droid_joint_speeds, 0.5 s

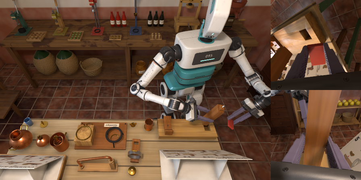R joints 16 47 -21 119 -86 54 -32, 440 -76 228, 28 88 -39, 92 -37 -16, 49. L joints 37 30 -29 98 -103 94 8, 464 94 153, -3 -61 -79, 54 66 -53, 39. Torso joints 383. Base. Camera 882 -649 1113, -65 15 -75, 23 97 -1

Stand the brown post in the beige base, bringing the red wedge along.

[-0.25, -0.34, -0.09, -0.31, 0.18, -0.10, -1.03, 0.69, 0.00, 0.00, 0.00, 0.00, 0.00, 0.00, 0.00, 0.77, 0.000, 0.000, 0.000, 0.000]
